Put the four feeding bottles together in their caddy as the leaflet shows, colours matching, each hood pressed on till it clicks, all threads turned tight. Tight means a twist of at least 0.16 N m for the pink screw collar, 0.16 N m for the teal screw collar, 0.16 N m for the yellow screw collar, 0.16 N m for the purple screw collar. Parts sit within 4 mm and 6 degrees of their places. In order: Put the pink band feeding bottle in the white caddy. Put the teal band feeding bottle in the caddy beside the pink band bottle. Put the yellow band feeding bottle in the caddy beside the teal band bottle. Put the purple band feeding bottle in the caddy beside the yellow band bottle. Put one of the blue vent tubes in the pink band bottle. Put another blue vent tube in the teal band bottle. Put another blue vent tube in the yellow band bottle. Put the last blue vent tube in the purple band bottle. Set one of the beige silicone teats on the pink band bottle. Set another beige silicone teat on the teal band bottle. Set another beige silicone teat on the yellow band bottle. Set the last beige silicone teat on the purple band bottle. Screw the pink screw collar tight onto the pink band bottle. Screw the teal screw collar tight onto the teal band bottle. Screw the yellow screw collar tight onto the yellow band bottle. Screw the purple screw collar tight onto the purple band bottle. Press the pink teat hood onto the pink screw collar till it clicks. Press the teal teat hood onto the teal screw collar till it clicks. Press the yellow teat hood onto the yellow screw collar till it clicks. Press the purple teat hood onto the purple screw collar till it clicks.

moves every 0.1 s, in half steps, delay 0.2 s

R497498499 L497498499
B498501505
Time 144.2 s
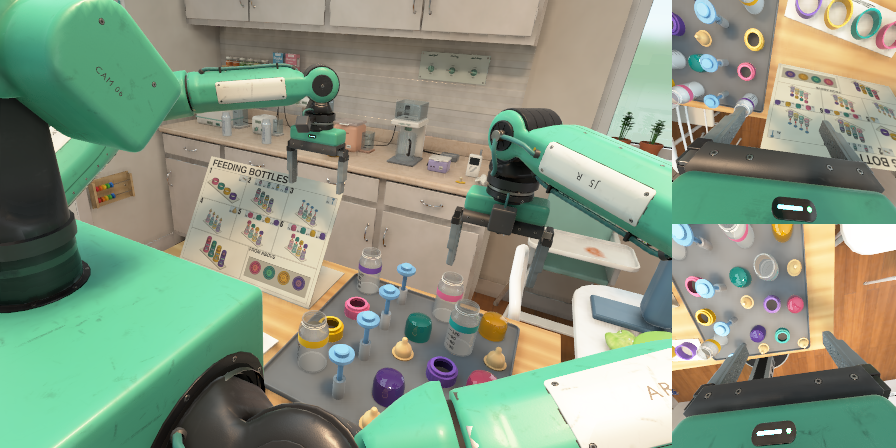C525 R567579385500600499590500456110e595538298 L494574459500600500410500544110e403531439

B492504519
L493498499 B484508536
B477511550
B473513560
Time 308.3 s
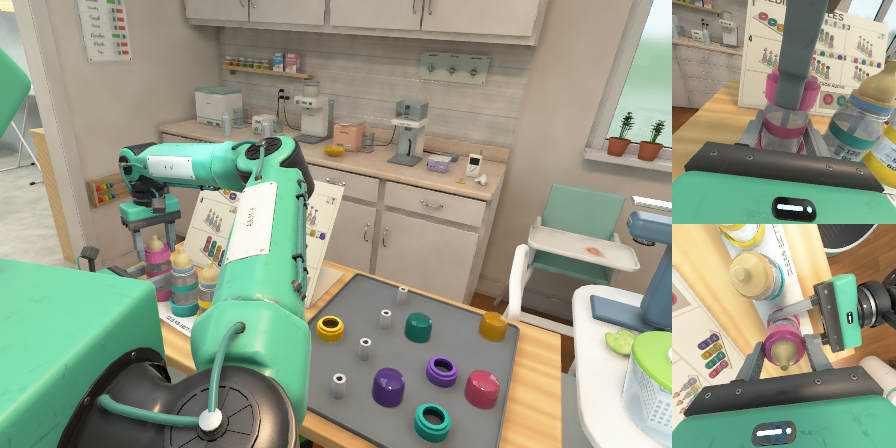C525 R407616448500600499424500435057e481547395 L408628451555510583584499445053e291614372

R504500499500604500500
R504500499500604498500
R504500499500604498500
R504500499500604498500
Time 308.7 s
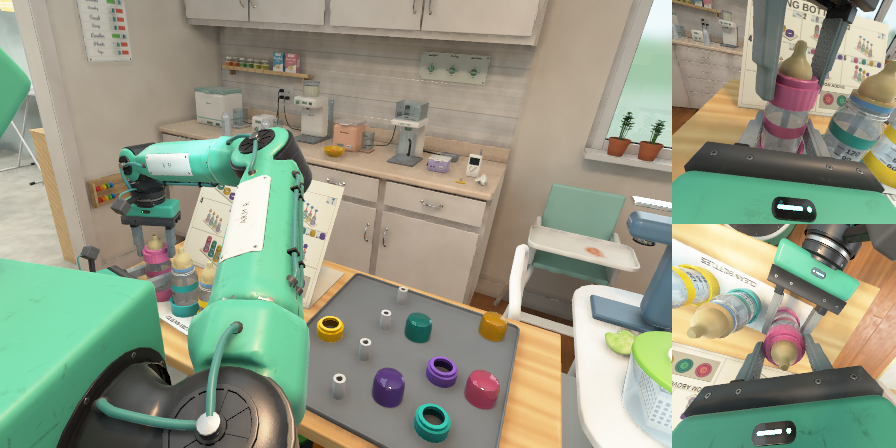C525 R407616448500600499400500497057e480543394 L408628451555510583584500445053e291614373

R504500499500604498500e483480490
R506502499500602498500
R504502497500588498500
R506500497500570498500
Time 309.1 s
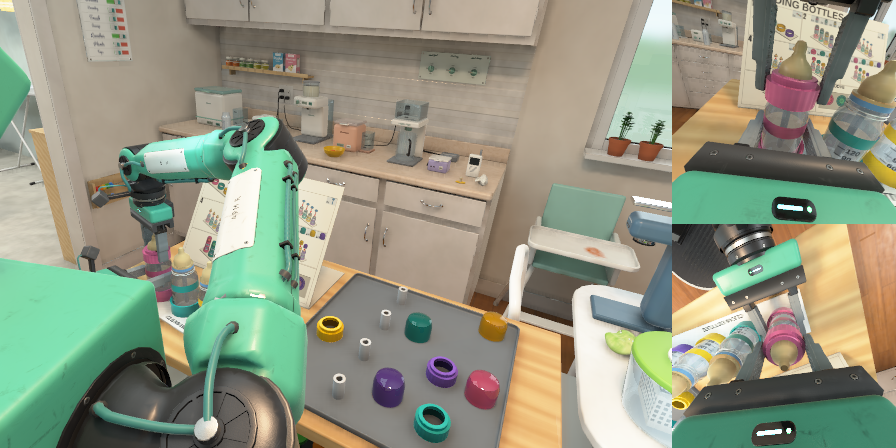C525 R406616448500600499434501575057e478539392 L408628451555510583583500445053e291614373

R502500498500542500500
hold
R500500498500508500500
hold
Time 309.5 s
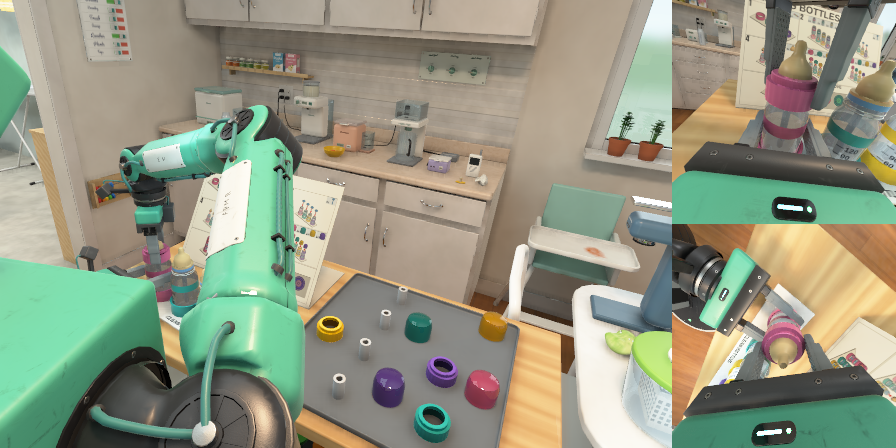C525 R407616448500600499476501597057e476536391 L408628450557509582582499443053e290614372

hold
R500500498500504500513 L500498498502494502523
hold
hold
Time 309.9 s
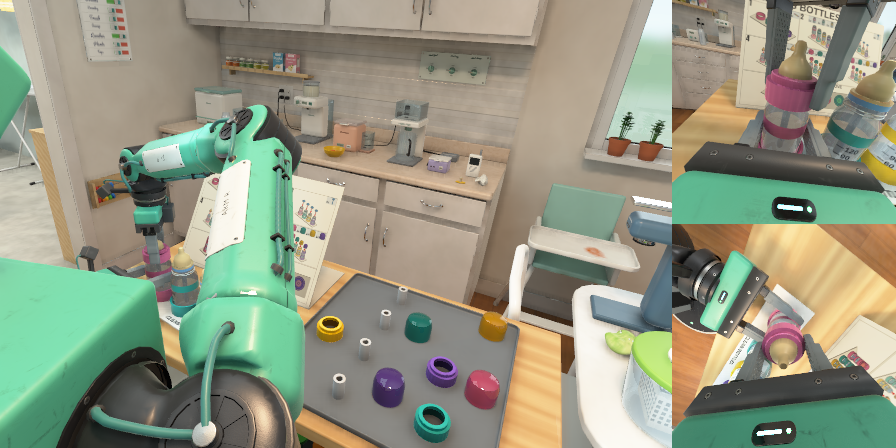C525 R407616448500600499477501597057e476536391 L408628450557509582582499443053e290614372

hold
R504494497 L501498496
R504480497 L494496485
R502462498 L484494472
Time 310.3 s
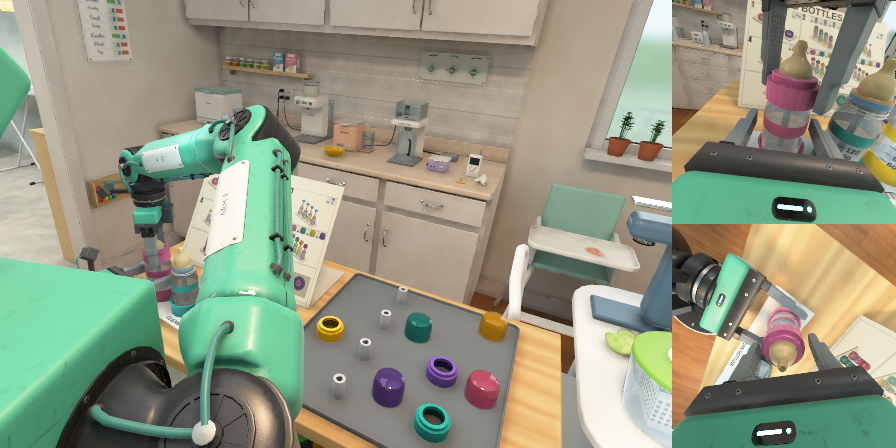C525 R407616448501600499479501598070e475536391 L408628450555509583583500445076e291615372

R505434495500498500500 L473494453e470480474
R513414490500494500500 L472492439
R536418479500484500500 L499492436
R560438466500472500500 L534496441
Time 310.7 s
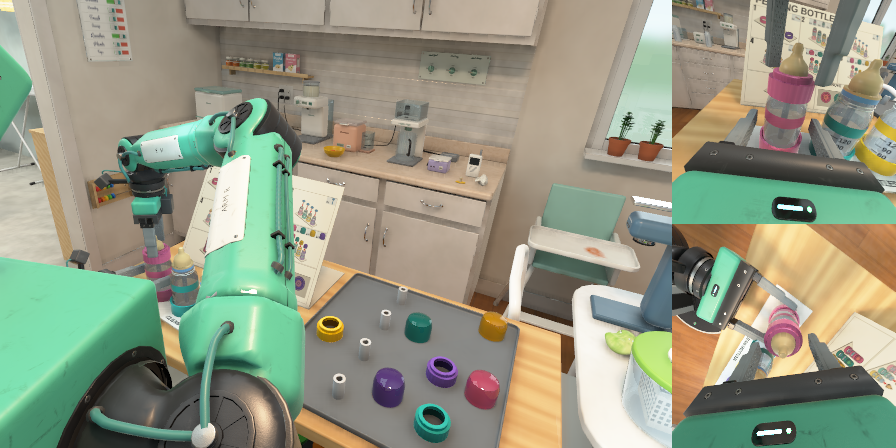C525 R407609448500600499478501598070e476532389 L404628445554509583584500445076e287612368

R577468459500466502500 L562498449
R583490456500462502500 L569498458
R583500454500460500500 L569500476
R578502453498462498500 L564502497e558536541
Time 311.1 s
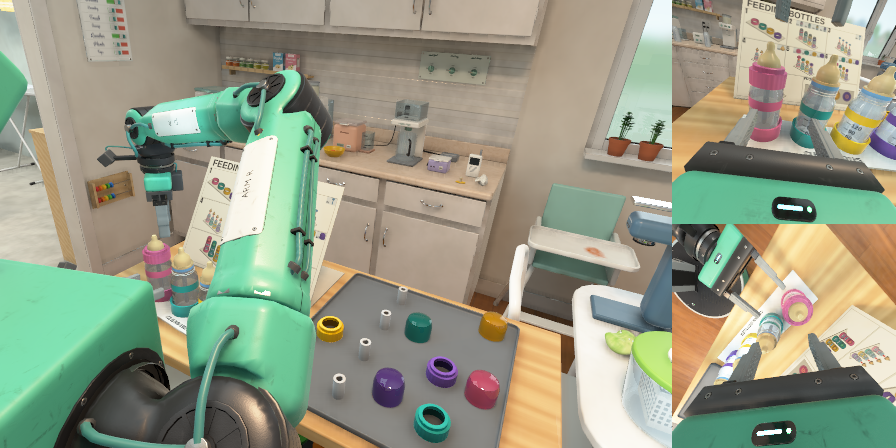C525 R418595442500600500461500592070e490523385 L409627432554509583584500445076e288616368

R578502451498462498500 L554504525
R580502453500462500500 L542504543
R582502453500462500500 L529502536
R580504453498462500500e581502469 L519500524
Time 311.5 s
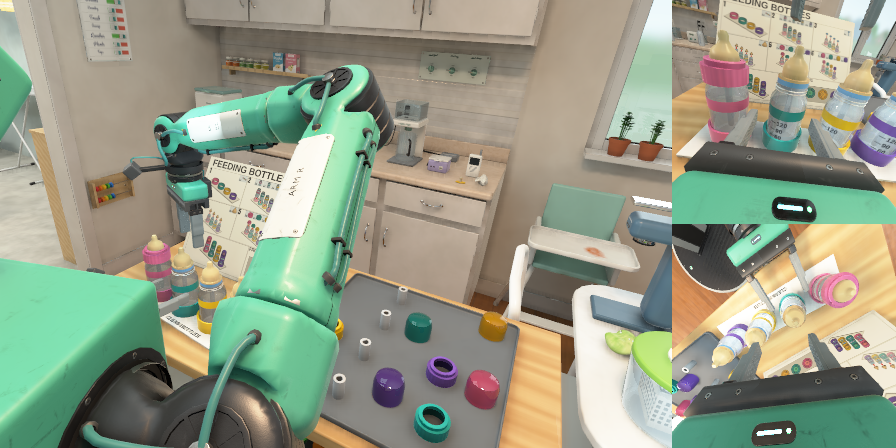C525 R433596433500600499439501579070e509520381 L421627431554509583584500445076e300624375

R580504453498460500500
R580502453500460500500 L502498502
R580502453500462500500
R581502455500462500500
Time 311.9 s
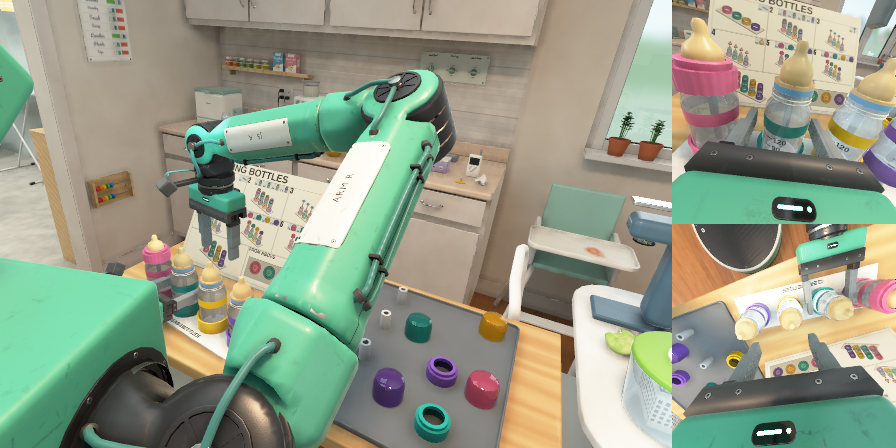C525 R452597422500600499417500555070e528520373 L427628438554509583584500445076e305625379

R581504455498462500500
R578504453498462498500
R578508453500462498500e567520446
R579514455500462500500
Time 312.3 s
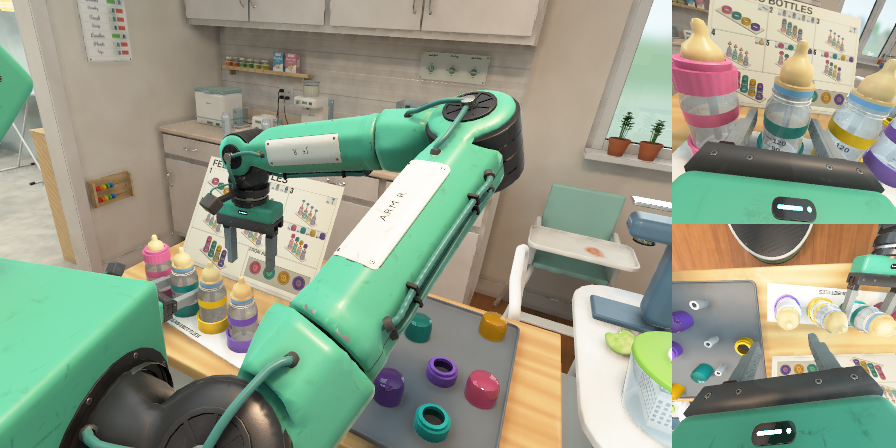C525 R470598413500600499404500529070e546524363 L427628438555509583584500445076e305625379

R579520455500462500500
R580526453500462500500
R580530453500462498500
R579532455500462498500e556542434
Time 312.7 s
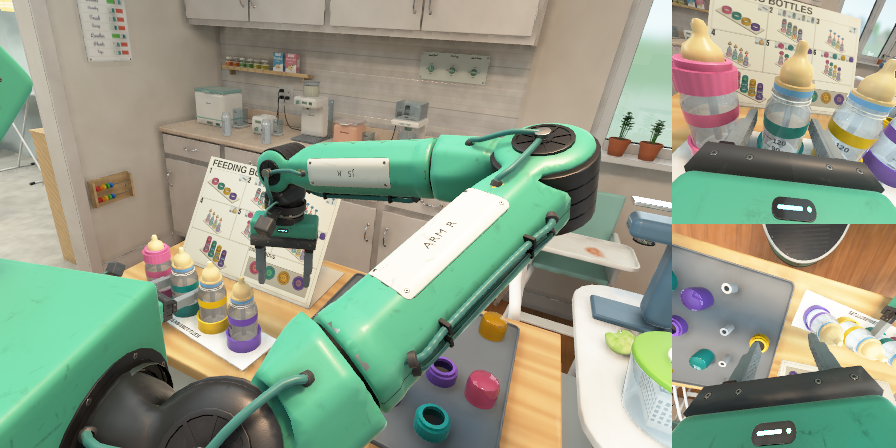C525 R484601404500600499400500504070e561530350 L427628438555509583584500445076e305625379

R577532455500462500500e551542429
R579530455500462500500
R578530453500462498500
R578530453500462498500
